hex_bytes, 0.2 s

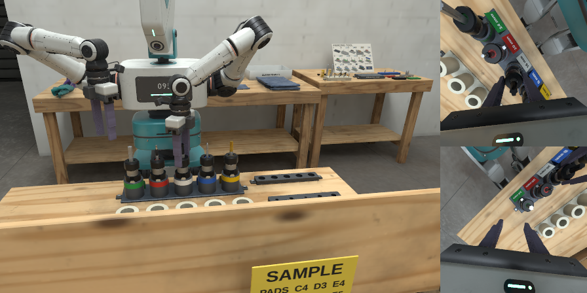R -362 371 973, 0 100 0, 76 0 -65, 59. L -125 479 1007, 0 100 0, 33 0 94, 49. Base. Camera 611, 0 39 92, 100 -1 0

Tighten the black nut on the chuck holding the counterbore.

80080080080080080089E8008008007FF800D21B14800800800
